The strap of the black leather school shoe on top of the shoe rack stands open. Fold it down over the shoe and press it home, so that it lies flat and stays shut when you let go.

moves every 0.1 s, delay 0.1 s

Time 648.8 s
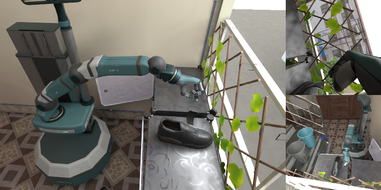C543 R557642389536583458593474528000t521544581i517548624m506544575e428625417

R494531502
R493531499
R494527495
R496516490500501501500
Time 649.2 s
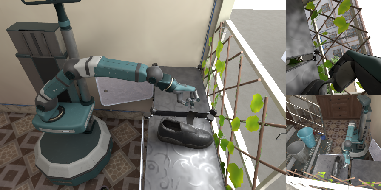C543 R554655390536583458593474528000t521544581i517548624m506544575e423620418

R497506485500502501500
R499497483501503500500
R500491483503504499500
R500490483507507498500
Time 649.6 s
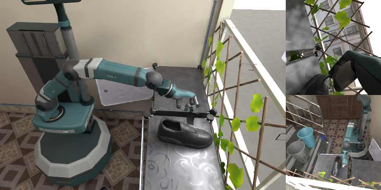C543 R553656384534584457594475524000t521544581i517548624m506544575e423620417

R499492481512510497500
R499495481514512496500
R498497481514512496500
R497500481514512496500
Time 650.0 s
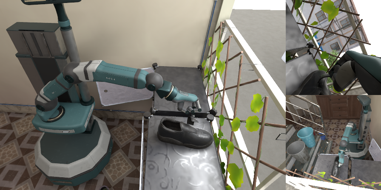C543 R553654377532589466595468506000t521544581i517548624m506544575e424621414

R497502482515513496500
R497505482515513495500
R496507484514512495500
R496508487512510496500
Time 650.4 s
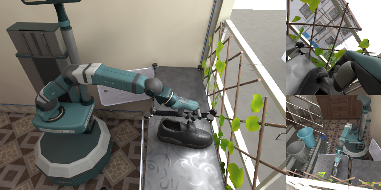C543 R552655370533592480591463482000t521544581i517548624m506544575e424622411

R496508489509508497500
R497508493506505498500
R498508497
R498507499
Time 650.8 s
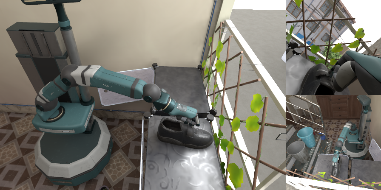C543 R551659367535593488587463468000t521544581i517548624m506544575e423622409

R498507500
Ri500499500
hold
hold
R501496499i500497499
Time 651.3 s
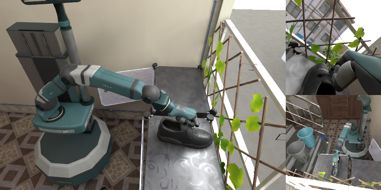C543 R550660367536593487587462468000t521544581i517549625m506544575e422621409

R501485500
R499468501
R495455502i500501500
R491452503i500501500
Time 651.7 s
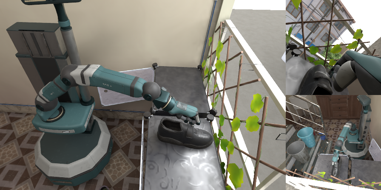C543 R550654367535593488587463468000t521544581i517547624m506544575e422622409

R487455504
R486463504
R489474503i500502501
R494487501500500500500
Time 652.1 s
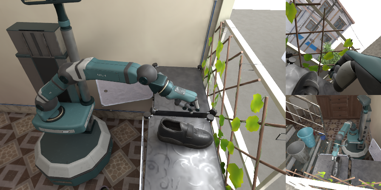C543 R546635368535593487587463468000t521544581i518546624m506544575e420619410

hold
R500499500
hold
hold
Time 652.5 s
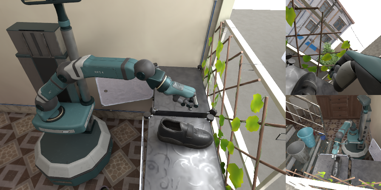C543 R544632369535593487587463468000t521544581i518548625m506544575e419618410

hold
hold
hold
hold
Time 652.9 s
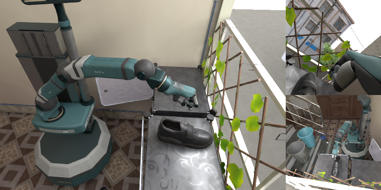C543 R544632369535593487587463468000t521544581i518548625m506544575e419618410

hold
hold
hold
hold
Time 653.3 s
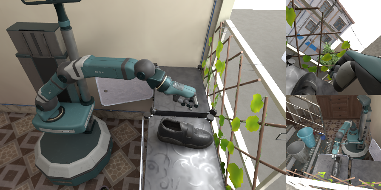C543 R544632369535593487587463468000t521544581i518548625m506544575e419618410

done
